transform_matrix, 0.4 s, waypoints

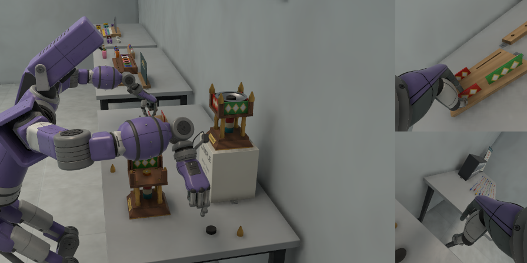R 537 -527 171, 1 1 -100, 19 -98 -1, 24, tips 15 20 125, 15 74 125, 6 43 74, -10 40 66. L 546 533 43, 0 0 -100, -100 1 0, 7, tips 15 -31 124, 16 -62 125, 6 -44 74, -10 -40 66. Base. Camera 278 -1486 833, 23 89 -40, 97 -24 2
right matrix: 0.982 0.189 0.007 0.537 0.189 -0.982 0.009 -0.527 0.008 -0.007 -1.000 0.171; gripper: 0.024; thumb: 0.015 0.020 0.125; index: 0.015 0.074 0.125; middle: 0.006 0.043 0.074; ring: -0.010 0.040 0.066
left matrix: -0.008 -1.000 -0.002 0.546 -1.000 0.008 0.000 0.533 0.000 0.002 -1.000 0.043; gripper: 0.007; thumb: 0.015 -0.031 0.124; index: 0.016 -0.062 0.125; middle: 0.006 -0.044 0.074; ring: -0.010 -0.040 0.066
base: 0.000 0.000 0.000

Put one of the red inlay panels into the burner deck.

right gripper: 0.025; middle: 0.006 0.043 0.075
left matrix: -0.007 -1.000 -0.001 0.546 -1.000 0.007 0.000 0.533 0.000 0.001 -1.000 0.043; gripper: 0.002; thumb: 0.015 -0.035 0.124; index: 0.016 -0.059 0.125; middle: 0.006 -0.044 0.073; ring: -0.010 -0.040 0.065
